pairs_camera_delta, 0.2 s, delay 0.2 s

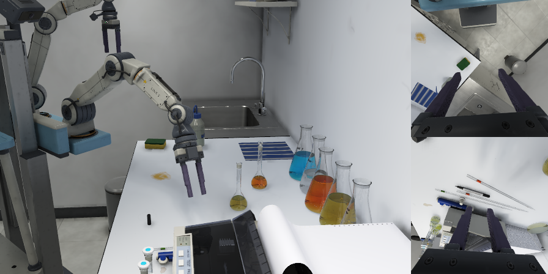R -27 167 1238, 21 97 -14, 92 -14 36, 31. L -425 -395 1861, 1 95 32, -75 -20 63, 80. Camera 684, -1 -95 -32

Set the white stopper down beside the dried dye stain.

R: position x=-26 y=+82 z=-67 rotation rx=+1.0 ry=+13.1 rz=+5.5 | L: position x=+0 y=+0 z=+0
